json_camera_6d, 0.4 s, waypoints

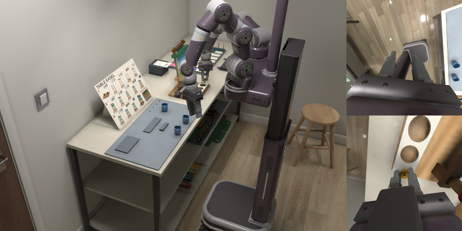R 222 -259 2612, 0 83 56, -99 6 -9, 21. L 103 -8 1720, 19 90 38, -57 -21 79, 40. Base. Camera 2112, 0 -83 -56
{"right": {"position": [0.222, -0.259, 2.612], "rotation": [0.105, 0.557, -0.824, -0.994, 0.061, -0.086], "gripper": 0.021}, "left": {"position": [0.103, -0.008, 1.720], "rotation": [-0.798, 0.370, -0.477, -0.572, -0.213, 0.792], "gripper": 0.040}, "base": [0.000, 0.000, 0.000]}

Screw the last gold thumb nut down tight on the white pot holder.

{"right": {"position": [0.221, -0.253, 2.616], "rotation": [0.105, 0.557, -0.824, -0.994, 0.061, -0.086], "gripper": 0.000}, "left": {"position": [0.103, -0.008, 1.720], "rotation": [-0.798, 0.370, -0.476, -0.572, -0.213, 0.792], "gripper": 0.040}, "base": [0.000, 0.000, 0.000]}
